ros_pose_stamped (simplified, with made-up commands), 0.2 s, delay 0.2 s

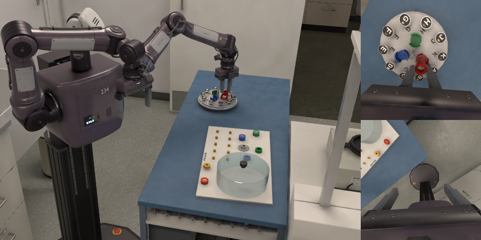R 305 38 1217, 0 0 -100, 0 -100 0, 110. L 118 771 965, 0 -1 -100, 33 94 0, 28. Base. Camera 1333 -785 1952, -60 61 -51, 71 71 1
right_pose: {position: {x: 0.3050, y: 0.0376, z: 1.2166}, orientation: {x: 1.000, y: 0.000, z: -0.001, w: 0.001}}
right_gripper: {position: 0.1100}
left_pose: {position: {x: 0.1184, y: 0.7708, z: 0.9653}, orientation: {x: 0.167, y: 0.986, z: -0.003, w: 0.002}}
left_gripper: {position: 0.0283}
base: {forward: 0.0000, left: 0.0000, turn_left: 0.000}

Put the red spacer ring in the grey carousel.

right_pose: {position: {x: 0.3053, y: 0.0374, z: 1.2166}, orientation: {x: 1.000, y: 0.000, z: -0.001, w: 0.001}}
left_pose: {position: {x: 0.1085, y: 0.7773, z: 0.9641}, orientation: {x: 0.167, y: 0.986, z: 0.000, w: 0.001}}
left_gripper: {position: 0.0000}
